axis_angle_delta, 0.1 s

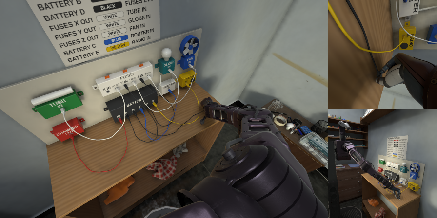R 406 -614 812, -11 -64 -76, 99 -17 0, 3, tips 12 28 105, 13 51 106, 5 36 63, -8 34 55, -18 33 50. Base. Head -37 50. Camera 111 -50 1500, 51 -38 -77, -60 -80 0

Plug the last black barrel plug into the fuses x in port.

position: 0.0 0.0 -0.1; rotation: 0.95 0.26 -0.17 0.1; gripper: 0.0; thumb: 0.1 0.3 -0.1; index: 0.1 -0.5 0.0; middle: 0.0 0.0 0.0; ring: 0.0 0.0 0.0; little: 0.0 0.0 0.0
base: 0.0 0.0 0.0
